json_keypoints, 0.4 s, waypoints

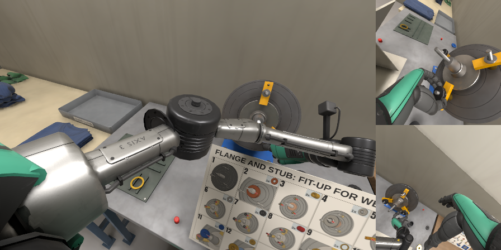R 473 -152 594, 0 0 -100, 100 0 0, 96, tips 15 -12 123, 21 106 124, 4 106 125, -13 107 122, -28 104 102. L 558 -70 182, 86 1 -50, 25 -87 41, 31, tips 17 -24 124, 23 -69 125, 6 -71 125, -9 -40 58, -21 -39 53. Base. Head 26 39. Camera 88 36 566, 68 34 -65, 43 -90 -1
{"right": {"points": [473.5, -152.0, 713.6, 415.3, -151.9, 593.7, 531.3, -151.9, 593.5], "thumb": [14.9, -12.0, 123.1], "index": [21.1, 105.6, 124.2], "middle": [3.9, 106.3, 125.3], "ring": [-12.5, 106.7, 121.6], "little": [-28.1, 104.4, 102.2]}, "left": {"points": [453.8, -71.6, 241.8, 564.0, -92.4, 192.1, 551.1, -47.7, 171.0], "thumb": [17.1, -24.1, 123.9], "index": [23.1, -69.4, 124.7], "middle": [5.8, -71.2, 124.8], "ring": [-9.4, -40.3, 58.2], "little": [-21.0, -39.2, 53.0]}, "base": [0.0, 0.0, 0.000], "head": [0.447, 0.684]}

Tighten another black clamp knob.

{"right": {"points": [473.6, -151.3, 713.9, 415.5, -151.2, 593.9, 531.5, -151.2, 593.9]}, "left": {"points": [452.4, -72.6, 240.4, 560.6, -86.8, 187.2, 551.9, -54.1, 173.4], "thumb": [13.9, -42.7, 118.4], "index": [22.2, -61.6, 123.0], "middle": [5.8, -62.9, 122.2], "ring": [-10.5, -41.3, 57.1], "little": [-21.1, -40.6, 51.4]}}
